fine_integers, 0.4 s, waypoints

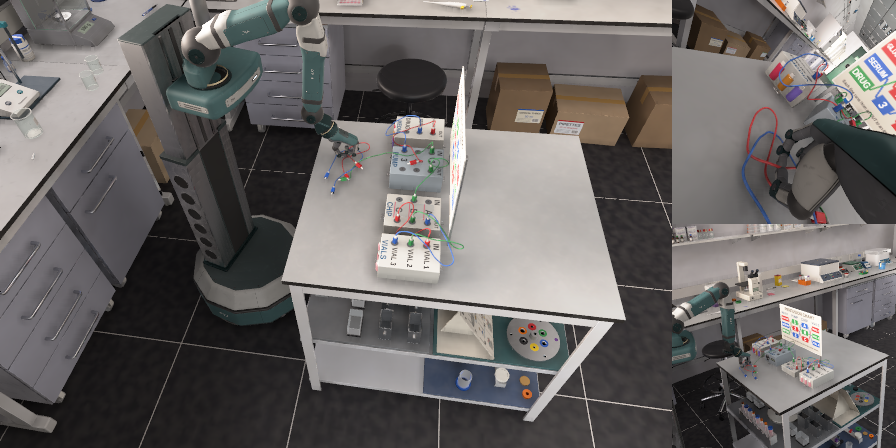R 462 154 12, 3 -7 -100, 91 42 0, 0, tips 18 37 106, 23 48 107, 7 45 63. Base. Camera 1007 -1030 1173, -30 58 -76, 91 41 -5
46174,15416,1207,16597,25987,-632,0,1790,3657,10605,2286,4796,10675,670,4464,6286,0,0,0

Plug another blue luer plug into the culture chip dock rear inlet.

46361,15361,2194,16713,25917,-639,55,1879,4233,10369,2095,4385,10417,672,4438,6296,-1,0,-2
